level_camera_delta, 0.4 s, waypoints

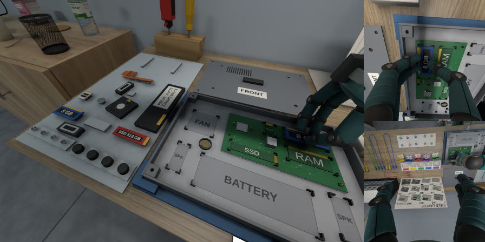R 468 -249 49, 0 100 0, -93 0 37, 126, tips 0 -75 146, 12 74 147, -12 74 147. L 239 199 146, 0 100 0, -37 0 -93, 12, tips 0 15 145, 12 -15 146, -12 -15 146. Base. Head 22 49. Camera 236, 0 75 66, 100 0 0

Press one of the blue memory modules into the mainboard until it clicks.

R501501501500500500500 L499517500500500500488t500490496i500508497m500507498 B500500500
